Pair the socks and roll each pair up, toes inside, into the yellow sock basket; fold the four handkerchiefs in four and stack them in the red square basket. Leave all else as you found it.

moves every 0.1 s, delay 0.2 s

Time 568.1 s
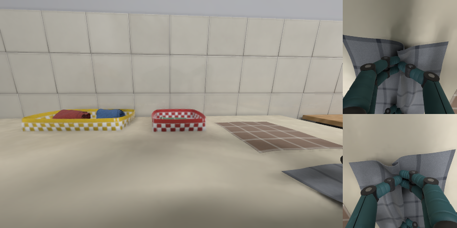C512 R605533278500600500500500400000t500496641i512506644m488507643e627430223 L565534276500600500492500600000t500505641i512493643m488492643e496450280 E497512

Rt500503499 L500503500t500496499i500503499
Li500503499m500505499
R501503500t500504499 Lt500495498i500503499
hold
Rm500497500 L500502500
Ri500496500 Li500503499
hold
Rt500504498i500496499m500497499 Lt500495498
R501503501t500505498i500496499m500496499 Lm500505499
R501502501
R501500501 L500500500t500494498
R501497501 L500497500m500506498
R500493500t500505498i500495498 L500494500
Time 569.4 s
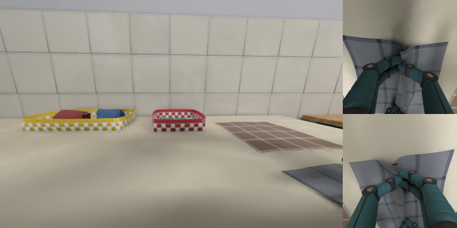C512 R605533278500600500500500400000t500496642i512505644m488504644e628430223 L565534276500600500492500600000t500504642i512496643m488493645e496450280 E497512

R500490500m500496499 L500491500t500494497i500503499
R500490500 L500490500m500507497
R500490500t500505498 L500490500
R500492500 L500492500
R500493500 L500494500
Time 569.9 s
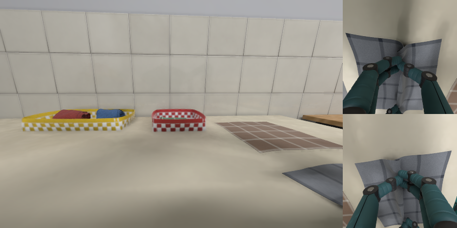C512 R606529278500600500500500400000t500498642i512504644m488504644e627429220 L565530276500600500492500600000t500503642i512496644m488492645e495448280 E497512

Ri500495498m500495498 L500497500
Rt500505498
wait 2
Ri500494498
hold
L500500500
Rt500501499i500499499m500499499 Lt500499499i500499500m500503499
Rt500497501i500501500m500502500 Lt500503501i500497501m500501500
Rt500484503i500513502m500513502 L500500499t500517503i500485503m500489501
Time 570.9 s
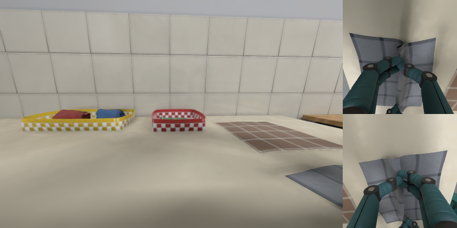C512 R605527278500600500500500400000t500498642i512504645m488504645e626428219 L565528276500600500492500600000t500503642i512496644m488492645e495446280 E497512

R500500499t500479503i500521502m500522502 Lt500523503i500477503m500478502
Rt500472502i500528501m500528501 Lt500530502i500474502m500474501
Rt500478500i500522500m500522500 Lt500520501i500480501m500480501
Rt500485500m500513500 Li500489500m500489500
Rt500493500 Lt500504500
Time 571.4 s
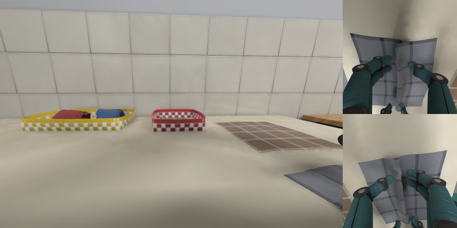C512 R605527278500600500500500400036t500474645i512526647m488527647e626428219 L565528275500600500492500600041t500529646i512472647m488472647e495446280 E497512

hold
Rt500497500i500503500m500503500 Lt500502500i500498500m500498500
Rt500489500i500511500m500511500 L500500499t500510500i500490500m500490500
R500500499 L500500498t500510500i500489500m500490500
hold
hold
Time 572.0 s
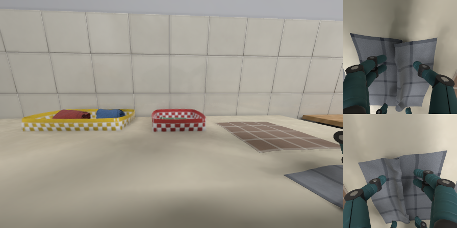C512 R605527278500600500500500400060t500461645i512538646m488538647e626428219 L565528275500600500492500600059t500539646i512463647m488462647e495446280 E497512

Lt500502500
Lm500499500
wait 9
Rt500505500i500495500m500495500 L499500499500498500500t500495500i500504500m500505500
R500500499t500510500i500491500m500491500 L499501498500496500500t500491500i500509500m500509500
R500502499500499500500t500512500i500488500m500488500 L500502498500496500500t500489500i500512500m500512500
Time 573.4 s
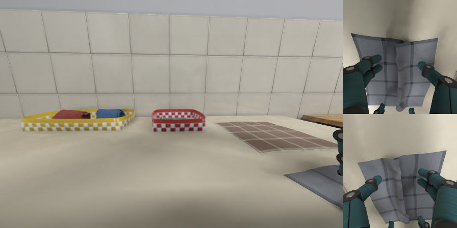C512 R605527277500600500500500400076t500453645i512546646m488545647e625427218 L565528275500600500492500600076t500547646i512454647m488455647e495446280 E497512

R500503499t500512500i500488500m500488500 L500503499500497500500t500489500i500512500m500512500
R500503499500499500500t500512500i500488500m500488500 Lt500488500i500512500m500511500
Rt500502500i500499500m500498500 Lt500496499i500503499m500503499
Rt500506499i500495499m500495499 Lt500497500i500503500m500503500
Rt500501500i500499500m500499500 Lt500496499i500503499m500503499
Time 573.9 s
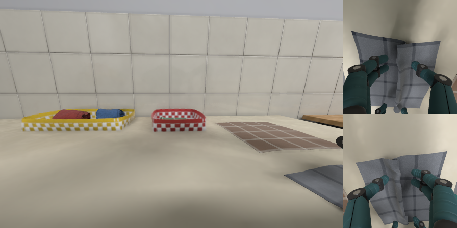C512 R606528277500600500501500400043t500470645i512530647m488530647e626428219 L565529274500600500486500599045t500531646i512470647m488470647e495446280 E497512

Rt500506499i500495499m500495499 Lt500491498i500507499m500507499
Rt500502500i500498500m500498500 Lt500498500i500502500m500502500
Rt500503500m500498500 Lt500495499i500505499m500505499
Rt500507498i500495499m500495499 Lt500503501i500499501m500499501
Rt500501500i500500501m500499500
Rt500505499i500496499m500496499
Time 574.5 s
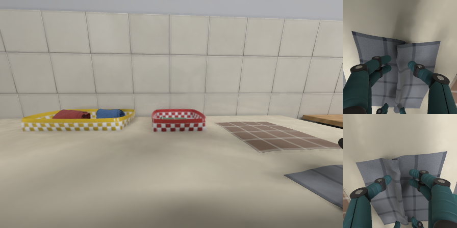C512 R605528277500600500501500400036t500474645i512527646m488526646e626427219 L565528274500600500487500599035t500526645i512474646m488474646e495446280 E497512

Rt500496502i500501501m500502501 Li500499500
Lm500499500
Ri500501501m500502501
Rt500498500
hold
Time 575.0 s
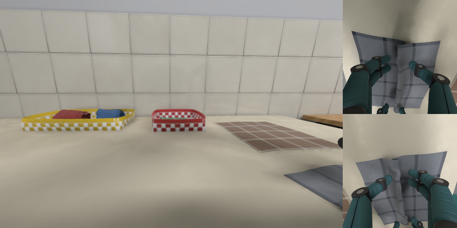C512 R605528277500600500501500400034t500474646i512526647m488525647e626427219 L565528274500600500487500599038t500528645i512473647m488473647e495446280 E497512

R500502500 L500502500
R500504500 L500503500
R500504500 L500504500
R500504500 L501505500
R500504500 L500505499
R500505500 L500504500
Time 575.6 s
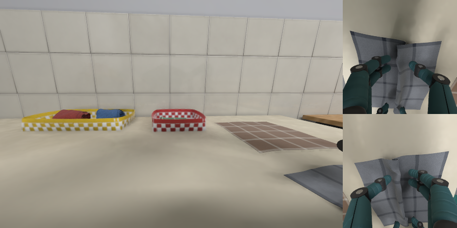C512 R605529277500600500501500400035t500473645i512526647m488526647e626428219 L565530274500600500486500599038t500528645i512473647m488473647e495447280 E497512

R500505500 L500504500
R500504500 L500504500
R500504500 L500504500
R500504500 L500504500
R500504500 L500505500
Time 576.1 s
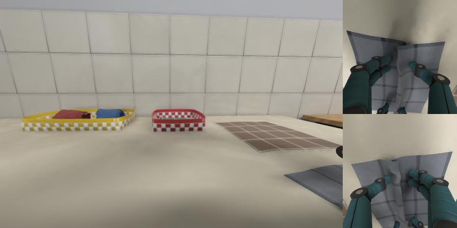C512 R605532277500600500501500400035t500473645i512526647m488526647e626429221 L565532274500600500487500599038t500528645i512473647m488473647e495448280 E497512

R500504500 L500505500
R500500500 L500500500
hold
hold
hold
